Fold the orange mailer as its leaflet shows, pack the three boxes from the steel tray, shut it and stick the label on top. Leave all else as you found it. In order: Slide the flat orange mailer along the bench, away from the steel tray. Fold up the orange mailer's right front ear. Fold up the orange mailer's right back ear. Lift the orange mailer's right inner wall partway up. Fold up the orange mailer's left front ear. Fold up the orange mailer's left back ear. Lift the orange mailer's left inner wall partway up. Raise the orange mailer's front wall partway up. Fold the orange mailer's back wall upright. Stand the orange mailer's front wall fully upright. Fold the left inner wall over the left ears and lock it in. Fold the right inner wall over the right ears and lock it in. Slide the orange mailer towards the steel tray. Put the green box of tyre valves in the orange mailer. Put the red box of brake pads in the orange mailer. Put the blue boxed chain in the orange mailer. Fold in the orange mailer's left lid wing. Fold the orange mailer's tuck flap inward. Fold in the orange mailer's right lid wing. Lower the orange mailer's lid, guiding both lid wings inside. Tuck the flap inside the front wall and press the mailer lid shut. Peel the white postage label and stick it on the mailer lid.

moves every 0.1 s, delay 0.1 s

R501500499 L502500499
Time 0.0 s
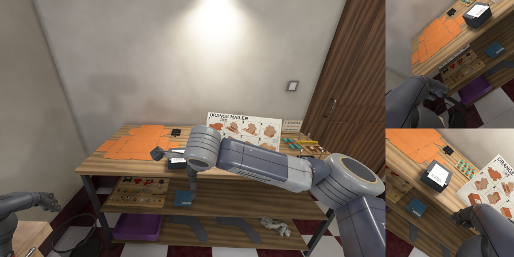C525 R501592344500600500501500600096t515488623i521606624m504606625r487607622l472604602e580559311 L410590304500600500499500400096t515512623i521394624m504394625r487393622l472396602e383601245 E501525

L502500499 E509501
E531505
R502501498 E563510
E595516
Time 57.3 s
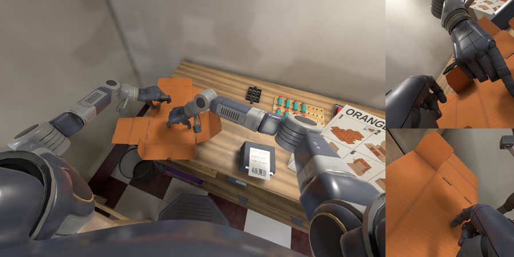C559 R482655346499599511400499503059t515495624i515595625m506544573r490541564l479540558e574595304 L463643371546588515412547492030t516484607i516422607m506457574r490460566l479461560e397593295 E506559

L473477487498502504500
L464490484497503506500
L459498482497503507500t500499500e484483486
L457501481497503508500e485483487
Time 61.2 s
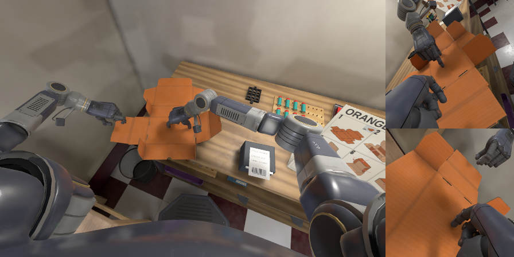C559 R482655347500599511400499503059t514495624i514595625m506544573r490541564l479540558e574595304 L411649345518598500402518499028t516482606i516422607m506457574r490460566l479461560e381580277 E506559

L512520501t500502501e504508503
L523504501
L521486502
L516474503
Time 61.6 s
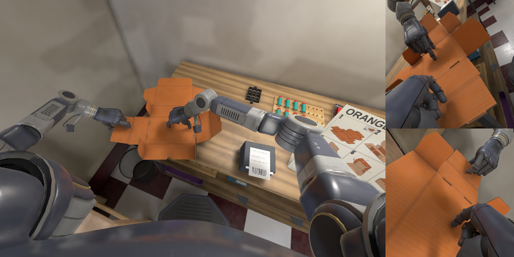C559 R482655347499599511400499503060t514495624i514595625m506544573r490541564l479540558e574595304 L415658344518598500402518500030t516484607i516422607m506457574r490460566l479461560e383584279 E506559

L515470502e493483496
L518470502
L521472501t500499499
L523474501
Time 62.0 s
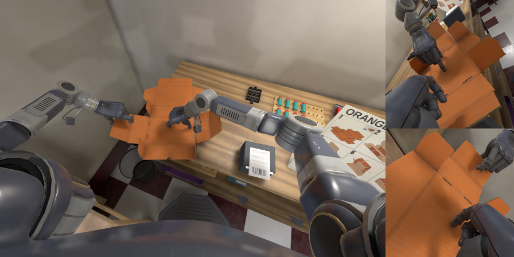C559 R482655347499599511400499503060t514494624i514594625m506544573r490541564l479540558e574595304 L422645345517599500401517499030t516485607i516422607m506457574r490460566l479461560e380578277 E506559

L525476501
L528478501500500499500e498488502
L528479500500500496500
L528480499500500492500t499500500
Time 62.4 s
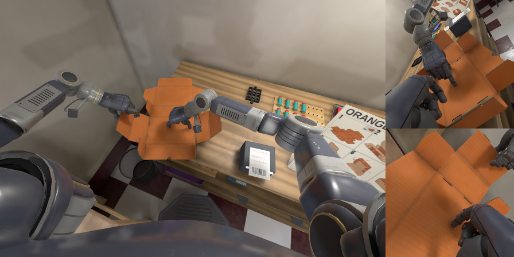C559 R482655347499599511400499503060t514494624i514594625m506544573r490541564l479540558e574595304 L432634345518598500402518499030t516484607i516422607m506457574r490460566l479461560e379573277 E506559

L530484499500500490500
L532490500500500490500e504510504
L535498500499500493500e505508507
L534505500e505506509
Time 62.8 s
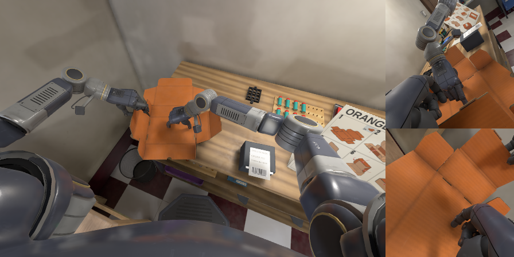C559 R482656347499599511400499503060t514494624i514594625m506544573r490541564l479540558e574595304 L446627345530595501405530500030t515484607i516422607m506457574r490460566l479461560e380575278 E506559

L522505500
hold
Lt501500500
L500501501
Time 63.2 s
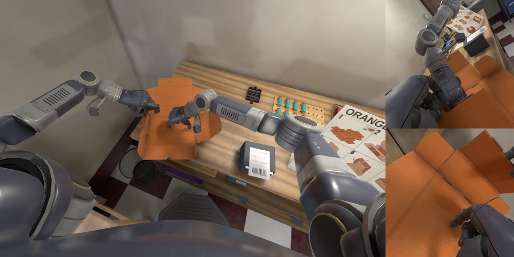C559 R482655347500599511400499503060t514495624i514595625m506544573r490541564l479540558e574595304 L455628344532595500405532499030t515484607i516422607m506456574r490460566l479461560e381577281 E506559

L500498501
L501479498
L501461492e492480492
L501467481e489481482
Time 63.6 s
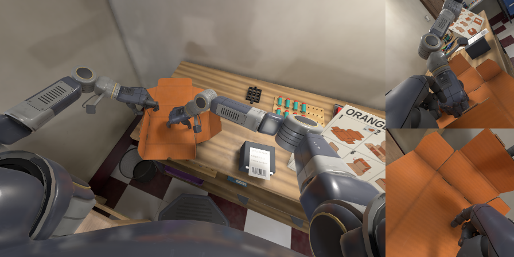C559 R482655346499599511400499503060t515494624i514595625m506544573r490541564l479540558e574595304 L455622343533595500405533499030t516484607i516422607m506457574r490460566l479461560e381575280 E506559

L501484470500499500500e489490472
L501499460e490500463
L501509453500499500500e492504457
L500516453500498500500e495506454
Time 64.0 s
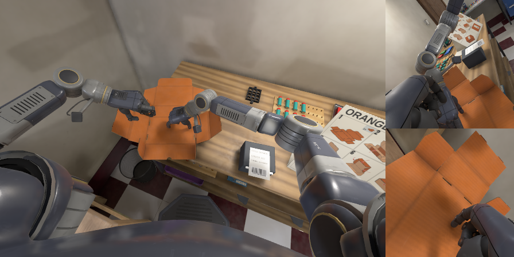C559 R482656347499599511400499503060t514495624i514595625m506544573r490541564l479540558e574595304 L455616329532595501405532498030t516484607i516422607m506457574r490460566l479461560e376570269 E506559

L499521456e499508456
L497528461e502511459
L496536467e505514465
L496542477e507518476
